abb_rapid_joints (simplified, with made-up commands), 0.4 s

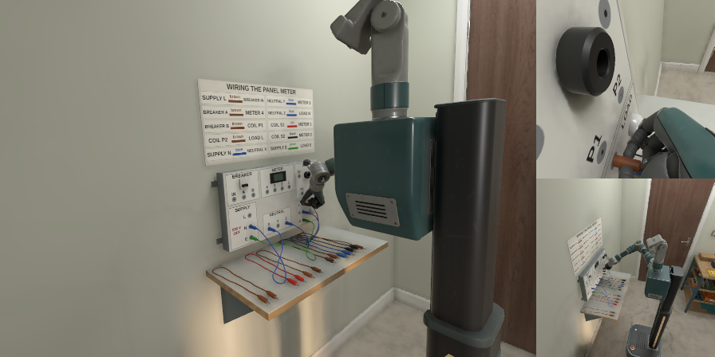R joints 101 62 -122 105 -132 64 -11, 606 -323 150, 63 28 -73, 1 -93 -36, 0, tips 16 36 105, 18 57 108, 7 45 62, -10 43 56, -22 42 51. Torso joints 722. Base. Camera -235 581 474, 76 -63 -15, -65 -76 -6
MoveAbsJ [100.8,61.6,-121.6,104.8,-131.7,63.6,-11.5], v10, fine, tool0;
g_MoveTo 0.3;
Set_thumb [15.8,36.1,105.4];
Set_index [18.4,57.5,108.0];
Set_middle [6.6,45.4,62.4];
Set_ring [-10.0,43.1,55.8];
Set_little [-21.7,41.6,51.0];
Set_torso [721.5];
Set_base [0.0,0.0,0.0];

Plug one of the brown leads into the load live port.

MoveAbsJ [101.5,62.8,-121.4,105.9,-131.5,64.2,-12.0], v20, fine, tool0;
g_MoveTo 14.1;
Set_thumb [17.2,24.3,107.2];
Set_index [16.9,70.6,107.4];
Set_middle [6.6,43.7,71.1];
Set_ring [-9.9,40.6,63.3];
Set_little [-20.9,38.8,59.1];
Set_base [-0.4,0.0,0.0];
